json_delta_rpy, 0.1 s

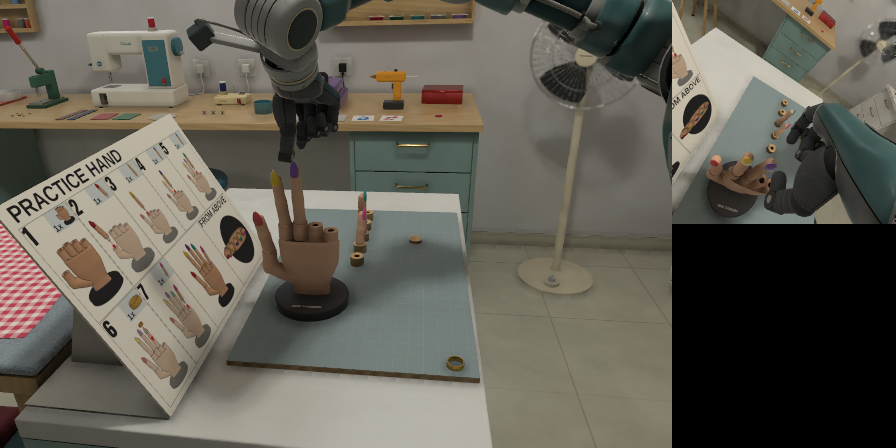R 585 -52 1063, 6 -3 -100, -9 -100 3, 22, tips 17 21 106, 16 73 108, 7 44 73, -10 40 64, -22 40 58. Base. Camera 417 657 1290, 15 -90 -42, -99 -15 -3

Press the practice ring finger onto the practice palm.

{"arm": {"index": {"index_x": -0.2, "index_y": -1.1, "index_z": -1.0}}}
